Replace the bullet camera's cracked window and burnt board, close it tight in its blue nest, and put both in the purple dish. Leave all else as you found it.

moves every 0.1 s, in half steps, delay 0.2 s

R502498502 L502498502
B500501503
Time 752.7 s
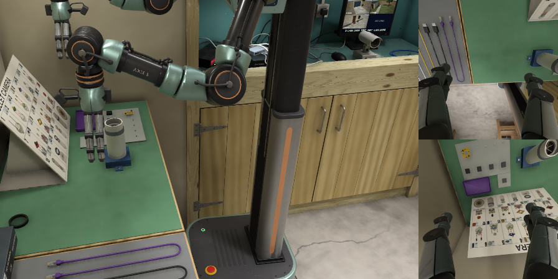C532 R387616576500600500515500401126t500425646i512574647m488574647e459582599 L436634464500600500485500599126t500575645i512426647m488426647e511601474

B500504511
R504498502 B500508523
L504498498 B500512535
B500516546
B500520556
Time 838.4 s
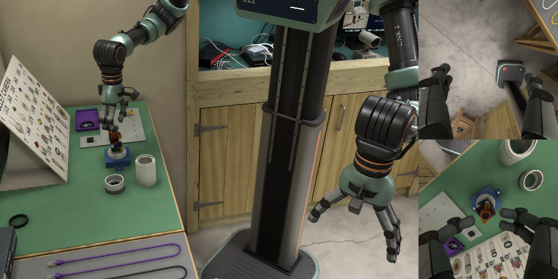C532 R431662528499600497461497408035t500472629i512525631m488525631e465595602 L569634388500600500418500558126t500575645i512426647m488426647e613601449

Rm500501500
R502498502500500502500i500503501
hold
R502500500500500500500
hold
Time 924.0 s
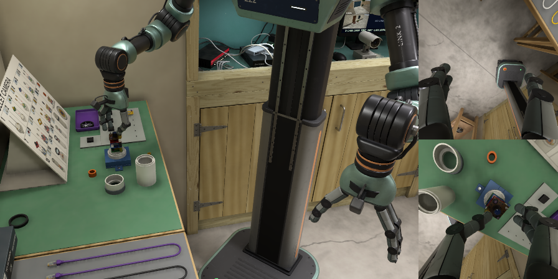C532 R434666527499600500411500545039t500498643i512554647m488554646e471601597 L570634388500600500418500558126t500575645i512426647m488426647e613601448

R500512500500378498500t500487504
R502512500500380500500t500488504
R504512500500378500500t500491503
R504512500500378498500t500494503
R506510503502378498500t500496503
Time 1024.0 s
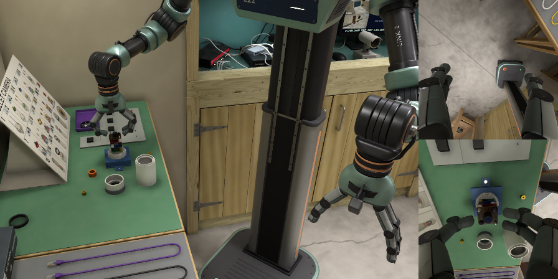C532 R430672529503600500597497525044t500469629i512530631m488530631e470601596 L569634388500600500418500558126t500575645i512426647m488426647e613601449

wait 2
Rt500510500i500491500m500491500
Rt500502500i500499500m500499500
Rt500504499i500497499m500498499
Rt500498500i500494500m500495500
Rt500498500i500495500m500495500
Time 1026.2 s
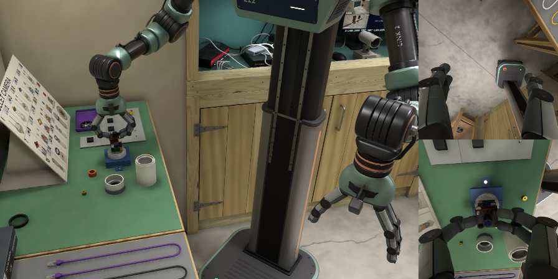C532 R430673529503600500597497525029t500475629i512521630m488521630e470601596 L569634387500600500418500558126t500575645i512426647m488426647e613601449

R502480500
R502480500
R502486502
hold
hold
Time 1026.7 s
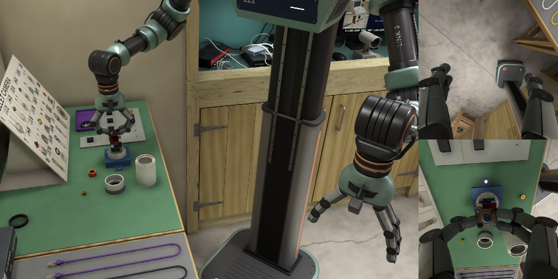C532 R430669529503600500597497525029t500475629i512520630m488521630e468599597 L569634388500600500418500558126t500575645i512426647m488426647e613601448

hold
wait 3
R502478504500502500500
R497462512500506500500
R480472534500522500500
R464498558500538500500
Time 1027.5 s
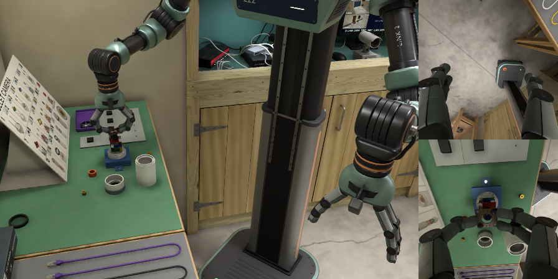C532 R430667529503600500597497524029t500475629i512520630m488521630e467598598 L569634387500600500418500558126t500575645i512426647m488426647e613601449

R456516574500548500500
R454524577500550500500
R453526579500552500500
R453526579498552500500
R454526577498552500500
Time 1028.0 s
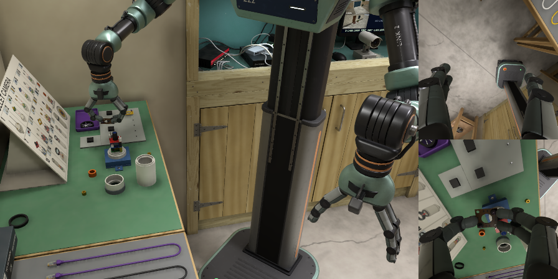C532 R420668545503600500599497488029t500475629i512520630m488521630e456580610 L569633388500600500418500558126t500575645i512426647m488426647e613601449

R453528579500552500500
R453528579500552500500
R453526579500552502500
R455526578500552502500
R455528580502552500500
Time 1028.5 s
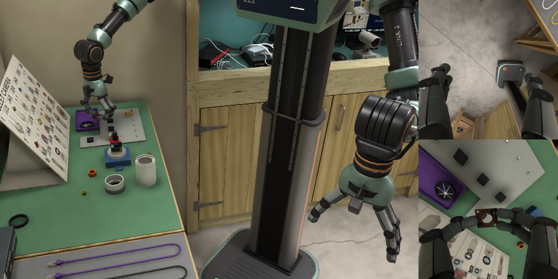C532 R407675565503600498583496444029t500475629i512520630m488521630e452572613 L569634388500600500418500558126t500575645i512426647m488426647e613601448

R453528579500552500500
R454528577500550502500
R456530576502548502500
R458534572502546500500
R466532559500540500500
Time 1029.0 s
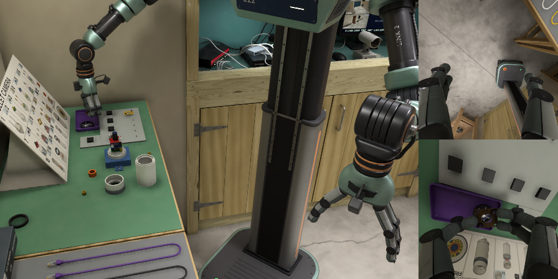C532 R395683586501600497549497413029t500475629i512520630m488521630e453577610 L569634388500600500418500558126t500575645i512426647m488426647e613601448

R477524542500530502500
R489512523502516502500
hold
R502498502
hold
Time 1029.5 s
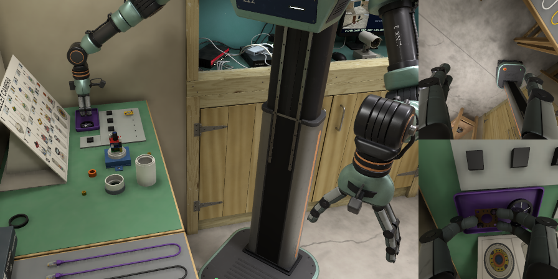C532 R388690597501600497524497403029t500475629i512520630m488521630e452584602 L569634388500600500418500558126t500575645i512426647m488426647e613601448

hold
hold
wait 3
R504496500
hold
hold
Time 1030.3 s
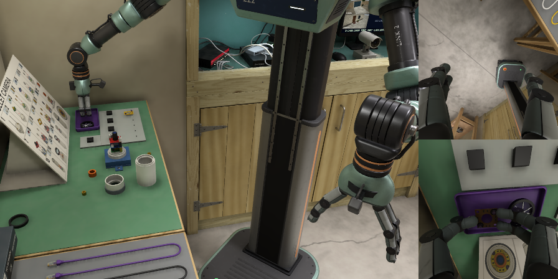C532 R388690597500600497524497403029t500475629i512520630m488521630e452584602 L569634388500600500418500558126t500575645i512426647m488426647e613601448

hold
R502508500500498500500
R504520498502498500500
R506524499
R504520500
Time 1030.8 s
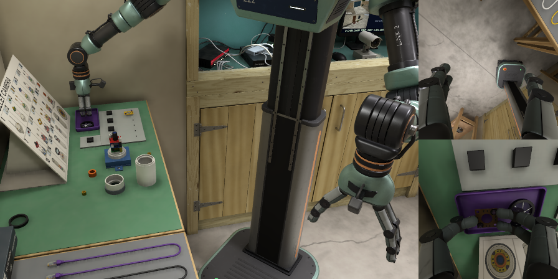C532 R388690597500600497525497403029t500475629i512520630m488521630e452584601 L569633388500600500418500558126t500575645i512426647m488426647e613601448

hold
R502502500
hold
hold
hold
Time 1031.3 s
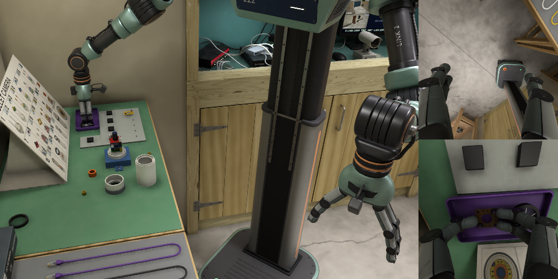C532 R388694597500600498525498403029t500475629i512520630m488521630e452587596 L569633388500600500418500558126t500575645i512426647m488426647e613601449

R504498500500498500500t500501500i500499500m500499500
Rt500499500i500499500m500500499
Rt500498500i500502500m500502500
Rt500497500i500503500m500503500
R502498502500502500500t500496500i500505500m500505500
R502496502t500496500i500505500m500505500
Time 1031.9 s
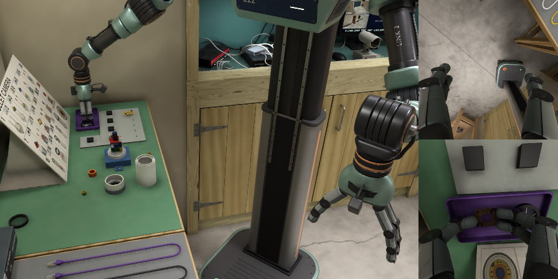C532 R389694597500600498526498403031t500473629i512521630m488522630e452587597 L569634388500600500418500558126t500575645i512426647m488426647e613601448

R500478502t500496500
R500460502
R504448502500504500500t500501500i500502500m500502500
R508446501500512500500i500502500
R518460504500540500500
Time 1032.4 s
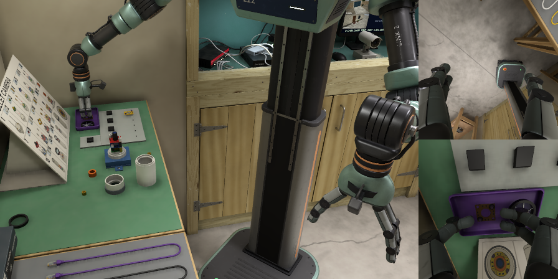C532 R388688597500600498524498403041t500469629i512526630m488527630e452582604 L569634388500600500418500558126t500575645i512426647m488426647e613601448

R525478507498568500500
R531496507498586500500m500500501
R533504510498594500500
R533508510500596500500
R533508512500598500500
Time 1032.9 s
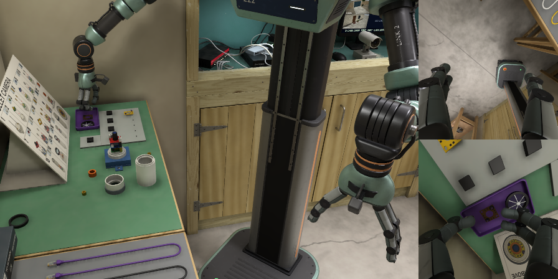C532 R394684598499600498467498406040t500471629i512528631m488528631e453573614 L569634388500600500418500558126t500575645i512426647m488426647e613601448

R533506510500594500500
R531506509500590500500
R527506507500576500500
R519504506500556500500
R512502503498530500500
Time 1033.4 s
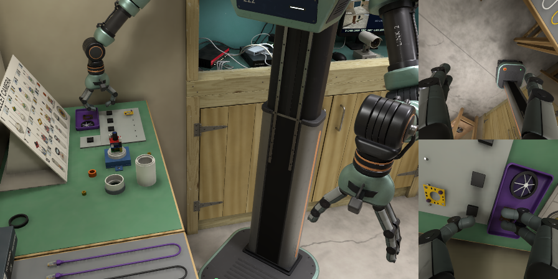C532 R402686601498600500409498458040t500471629i512528631m488528631e455570617 L569633388500600500418500558126t500575645i512426647m488426647e613601448

R506498503500512500500
R504498502500502500500
hold
hold
B500501499
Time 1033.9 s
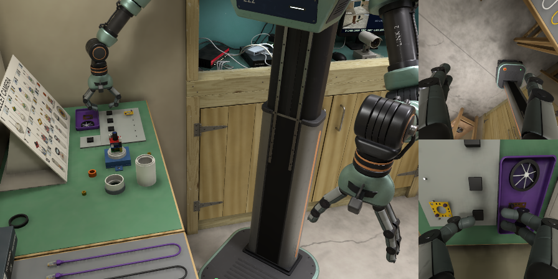C532 R403687601499600499404498471040t500471629i512528631m488528631e456569618 L569634388500600500418500558126t500575645i512426647m488426647e613601448

B497510494
B494524484
B491538475
B490543472
B490538476
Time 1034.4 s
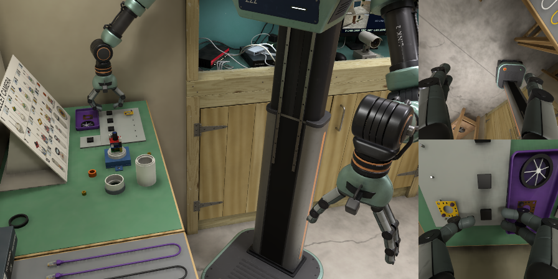C532 R409688604499600499404499473040t500471629i512528631m488528631e461569619 L568633386501600500420501560126t500575645i512426647m488426647e615601446

B494523485
hold
hold
hold
hold
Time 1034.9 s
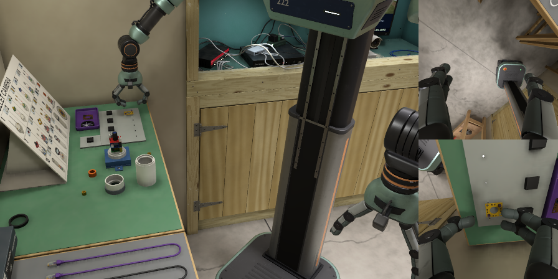C532 R428686607498600500402498479040t500471629i512528631m488528631e481570619 L575634379500600500424499564126t500575645i512426647m488426647e622601437

hold
hold
R510490497
hold
hold
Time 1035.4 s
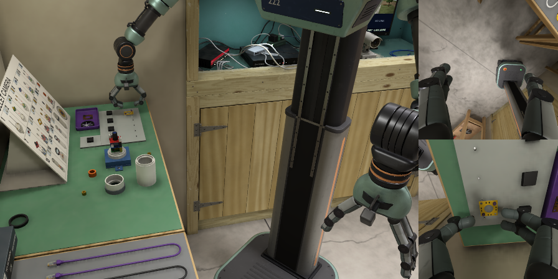C532 R427686607498600500402498479040t500471629i512528631m488528631e480569620 L574634380500600500423500564126t500575645i512426647m488426647e623601437

hold
R498508502488498497500
R498514500476496495500
R500520498478496498500
R500526498486498499500
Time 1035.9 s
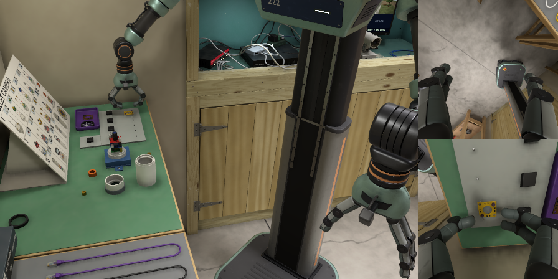C532 R426688607501600492403499478040t500471629i512528631m488528631e481573618 L573633380500600500424500564126t500575645i512426647m488426647e622601437

R500528498
R500528498498500500500
R500516500
hold
Rt500500501m500502502
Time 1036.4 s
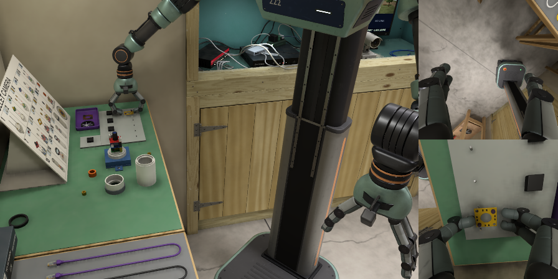C532 R425694606501599485403498477039t500471629i512528631m488526629e482582612 L573634380500600500424500564126t500575645i512426647m488426647e622601437

Rm500503502
Rt500504501i500496500m500498502
Rt500505500i500495500m500496501
hold
Rt500503500i500495500m500496501
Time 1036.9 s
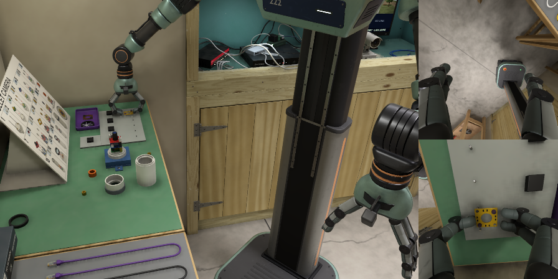C532 R425694606501599486403497476035t500474629i512525630m488526630e482582612 L574634380500600500424500564126t500575645i512426647m488426647e622601437

Rt500497500i500498500m500496501
Ri500501500
Rt500499500i500499500m500501501
Rt500503499i500497499m500500501
hold
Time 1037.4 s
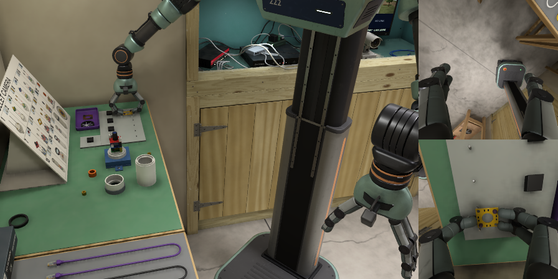C532 R425694606501599486403497476032t500473629i512523631m488522629e482582612 L573634380500600500424500564126t500575645i512426647m488426647e622601437

Rt500504500i500496499m500498501
Rm500498500
hold
hold
hold
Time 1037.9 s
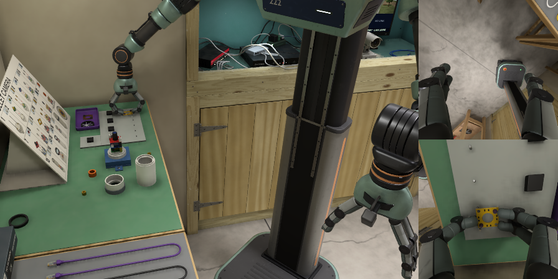C532 R425694606501599486403498476030t500475629i512522630m488522629e482582612 L574634380500600500424500564126t500575645i512426647m488426647e622601437

hold
R504500500
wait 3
R502498502
R502494502
R502490502
R502490500t500503499m500497499
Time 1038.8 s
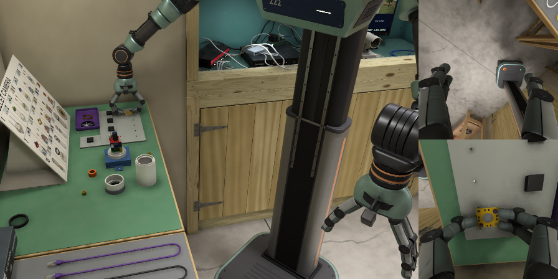C532 R425694606501599485403498477030t500475629i512522631m488522630e482581613 L573634380500600500424500564126t500575645i512426647m488426647e622601437

R502488500
R502486500
R502484500
R502486500
R502490500
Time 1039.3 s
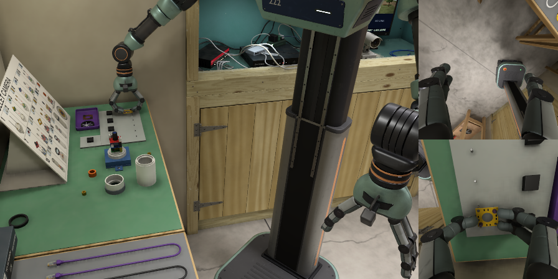C532 R425691606501599486403498477029t500476630i512521630m488522630e482578615 L573633380500600500424500564126t500575645i512426647m488426647e622601437

hold
hold
hold
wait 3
R508488483502500500500
R514476459504502500500
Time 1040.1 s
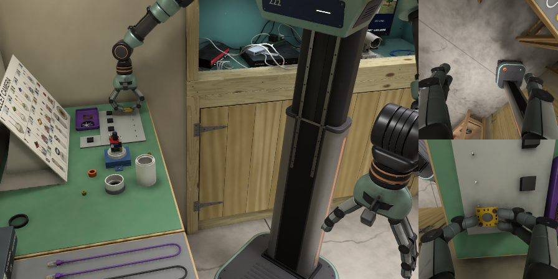C532 R425690606501599486403498477029t500476630i512521630m488522630e481577616 L573634380500600500424500564126t500575645i512426647m488426647e622601437

R521464432506504501500
R527458414506504501500
R533456403506504501500
R533454401508504501500
R533454401508506501500
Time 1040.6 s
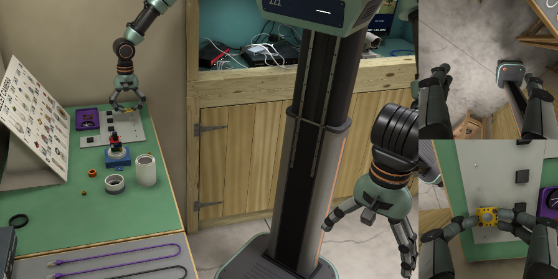C532 R430682589500600491402498479029t500476630i512521630m488522630e478565620 L573634380500600500424500564126t500575645i512426647m488426647e622601437

R531454403508506501500
R531454401506506501500
R530456407506506501500t500503498i500498500
R526462422506504501500
R521470440506502501500
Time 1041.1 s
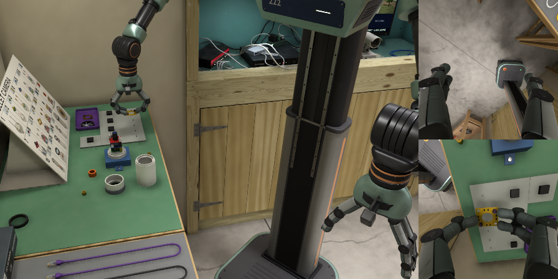C532 R438671564499600498401499483029t500476629i512521631m488522630e475565618 L573634380500600500424500564126t500575645i512426647m488426647e622601437

R511484469
R505494490
hold
hold
hold
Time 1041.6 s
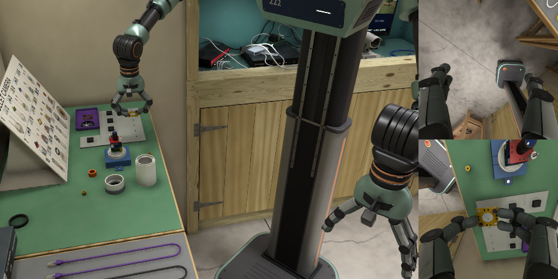C532 R440667556499600501401499484029t500476629i512522631m488522630e477572616 L573634380500600500424500564126t500575645i512426647m488426647e622601437

B500499501
B503491506
B508477515
B513463524
B515458527
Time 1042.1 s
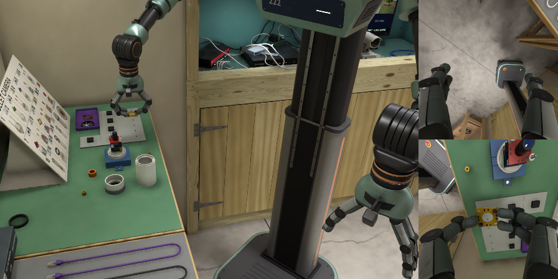C532 R437666554498600501402498482029t500476629i512522631m488522630e472572616 L574634381500600500422499563126t500575645i512426647m488426647e620601439

B513463523
B508477514
hold
hold
hold
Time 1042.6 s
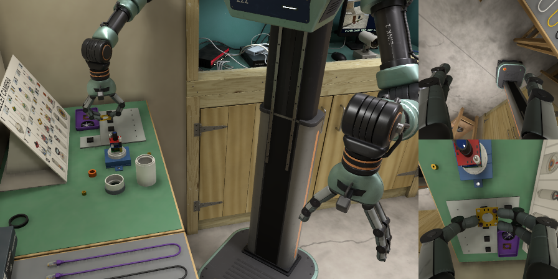C532 R417669552500600500403500476029t500476629i512522631m488522630e452572614 L564633388501600500418501558126t500575645i512426647m488426647e612601448

hold
hold
hold
hold
hold
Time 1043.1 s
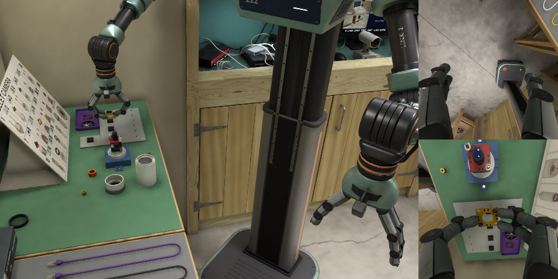C532 R421667550499600500403499476029t500476629i512522631m488522630e453572614 L568634386500600500418500558126t500575645i512426647m488426647e612601447

hold
hold
R515488475
R523486450
R534490425
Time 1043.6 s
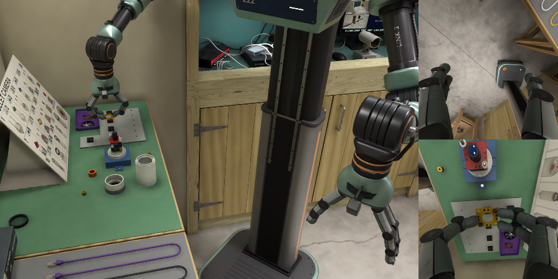C532 R422666549499600500403499476029t500476629i512522631m488522630e453573613 L569634387500600500418500558126t500575645i512426647m488426647e612601447

R539496418
R539500422500500502500
R530504441
R518504468
hold
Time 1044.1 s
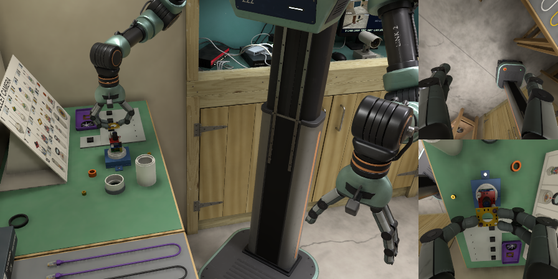C532 R430666530498600500403498476029t500476629i512522631m488522630e467597600 L568634386500600500418500558126t500575645i512426647m488426647e612601447

hold
hold
L500498502
hold
hold
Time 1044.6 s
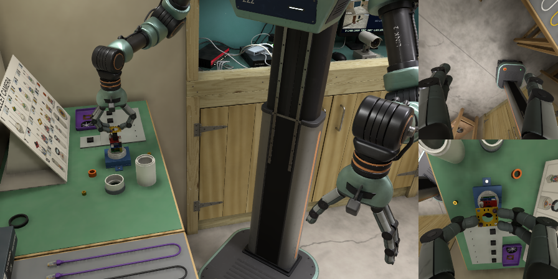C532 R430666529498600500403498476029t500476629i512522631m488522630e468598599 L568633387500600500418500558126t500575645i512426647m488426647e612601447

Rm500496498
hold
hold
hold
hold
R500500502
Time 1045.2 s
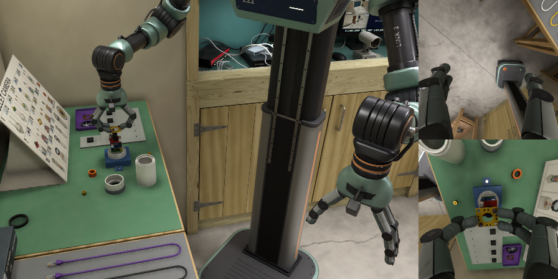C532 R430666529498600500403498476029t500476629i512521631m488522630e468598599 L568634387500600500418500558126t500575645i512426647m488426647e612601447

hold
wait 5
R502500502500502502500
R500504502498502504500
R500506502496502504500
R500506502
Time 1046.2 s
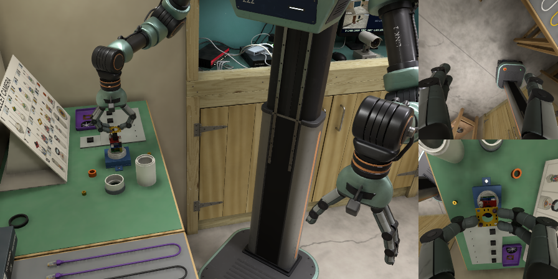C532 R430667529497600500403497477029t500476629i512521631m488522630e469598599 L568634387500600500418500558126t500575645i512426647m488426647e612601447

R502506502
R502506502
R502506502
R502506502
R502508502
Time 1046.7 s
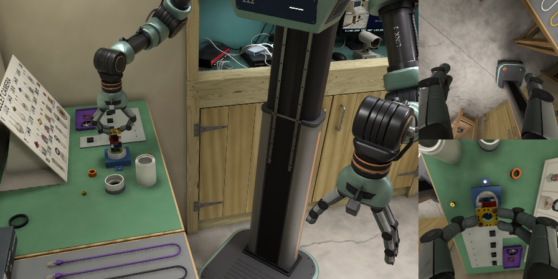C532 R430669529496600498403496477029t500476629i512521631m488522630e470599599 L568634387500600500418500558126t500575645i512426647m488426647e612601447

R500508502
R500508502
R502498502
R502496502
hold
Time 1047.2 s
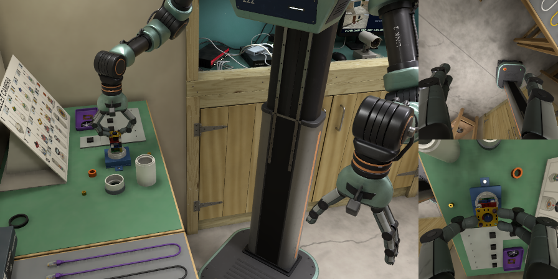C532 R430671529496600498403496477029t500475629i512521631m488522630e471600599 L568634387500600500418500558126t500575645i512426647m488426647e612601447

hold
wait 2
R500496500
R500488500
R502480502
R502484502
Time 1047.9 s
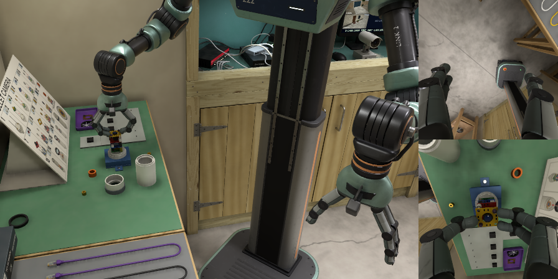C532 R430670529496600498403496477029t500475629i512521631m488522630e470599599 L568634387500600500418500558126t500575645i512426647m488426647e612601447

R502492502
hold
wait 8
R502500500
hold
R502502500
